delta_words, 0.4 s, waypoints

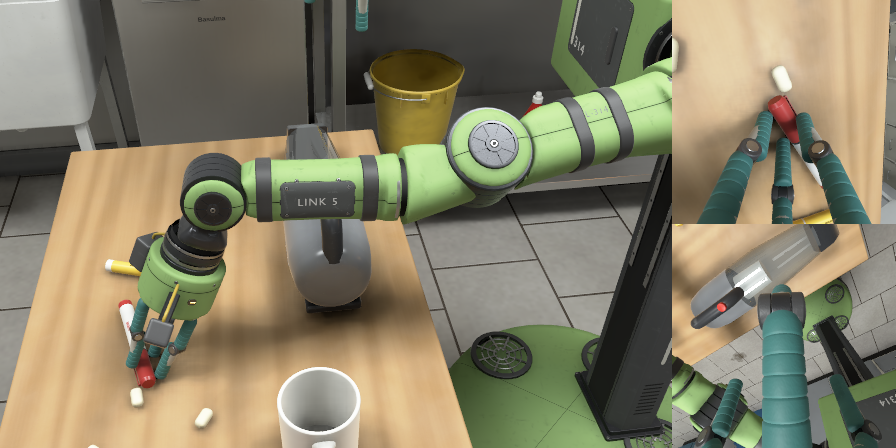R 19 370 856, 0 100 0, -13 0 99, 102. L -215 658 563, -39 90 -17, -83 -43 -36, 26. Camera 678, 0 63 77, 100 1 0

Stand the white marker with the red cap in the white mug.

R near 1 tipaway 0 open 1 L right 6 up 14 tipaway 0 close 7
